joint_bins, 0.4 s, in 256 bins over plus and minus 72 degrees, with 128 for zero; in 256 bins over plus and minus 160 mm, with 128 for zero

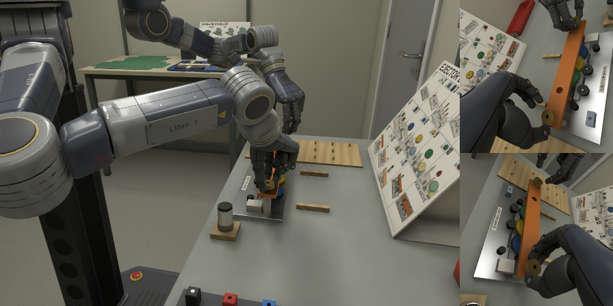R joints 53 70 -87 96 90 -63 -34, 468 -120 86, 0 0 -100, 31 95 0, 19, tips 15 29 124, 23 63 125, 6 64 125, -10 43 56, -22 42 51. L joints 54 67 -83 108 68 -66 4, 468 117 116, 0 0 -100, -69 73 0, 35, tips 15 -22 124, 23 -72 126, 6 -71 125, -10 -40 66, -21 -39 59. Torso joints 567. Base. Camera 545 -718 426, -22 88 -42, 97 24 -2

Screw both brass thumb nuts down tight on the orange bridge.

128 128 128 128 128 128 128 11 127 129 127 128 128 128 128 128 128 128 128 128 128 128 128 130 124 125 127 126 131 124 89 128 125 128 128 130 128 128 130 128 128 128 128 128 128 128 128 128 128 128
